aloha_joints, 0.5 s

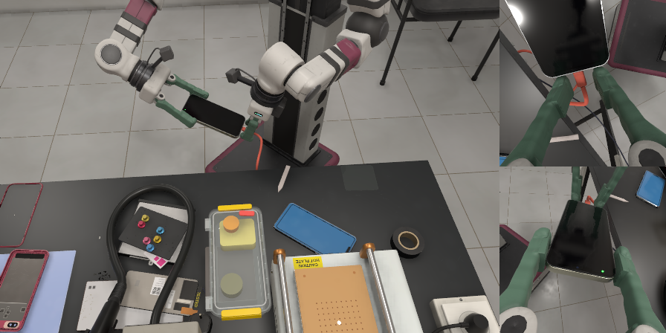R joints 34 -1 28 -123 88 -123, 381 41 93, -38 77 -51, 90 44 -1, 71. L joints -6 11 102 -153 90 -63, 324 159 60, 11 -27 -96, -91 -42 2, 26. Torso joints 840. Camera 813 581 755, -46 -40 -79, -65 76 0
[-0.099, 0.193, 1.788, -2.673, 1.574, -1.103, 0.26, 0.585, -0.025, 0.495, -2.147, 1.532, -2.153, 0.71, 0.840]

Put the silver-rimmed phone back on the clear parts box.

[-0.106, 0.243, 1.856, -2.592, 1.603, -1.063, 0.70, 0.584, -0.024, 0.495, -2.143, 1.534, -2.154, 0.62, 0.840]
